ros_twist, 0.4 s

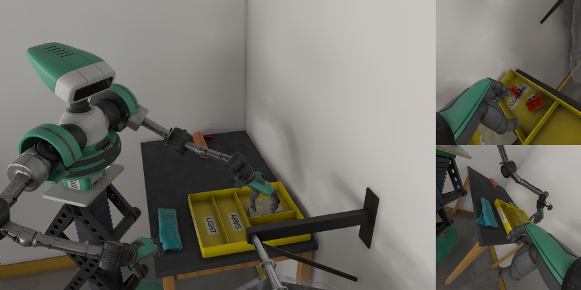R 381 -295 145, 3 26 -96, 14 95 26, 68, tips 15 5 125, 21 88 125, 4 89 126, -13 89 122, -27 89 109. L 665 120 111, 1 1 -100, -98 -21 -1, 52, tips 15 -13 125, 21 -80 126, 4 -81 126, -13 -81 122, -27 -83 110. Base. Camera 923 -1144 1069, -29 84 -47, 95 31 -3

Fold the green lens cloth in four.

right_twist: {linear: {x: 0.000, y: 0.000, z: 0.000}, angular: {x: 0.00, y: 0.00, z: 0.00}}
right_gripper: {position: 0.068}
right_thumb: {thumb_x: 0.000, thumb_y: 0.000, thumb_z: 0.000}
right_index: {index_x: 0.000, index_y: 0.000, index_z: 0.000}
right_middle: {middle_x: 0.000, middle_y: 0.000, middle_z: 0.000}
right_ring: {ring_x: 0.000, ring_y: 0.000, ring_z: 0.000}
right_little: {little_x: 0.000, little_y: 0.000, little_z: 0.000}
left_twist: {linear: {x: -0.053, y: 0.175, z: 0.023}, angular: {x: -0.02, y: 0.04, z: 0.15}}
left_gripper: {position: 0.054}
left_thumb: {thumb_x: 0.000, thumb_y: 0.000, thumb_z: 0.000}
left_index: {index_x: 0.000, index_y: 0.000, index_z: 0.000}
left_middle: {middle_x: 0.000, middle_y: 0.000, middle_z: 0.000}
left_ring: {ring_x: 0.000, ring_y: 0.000, ring_z: 0.000}
left_little: {little_x: 0.000, little_y: 0.000, little_z: 0.000}
cmd_vel: {linear: {x: 0.000, y: 0.000}, angular: {z: 0.000}}
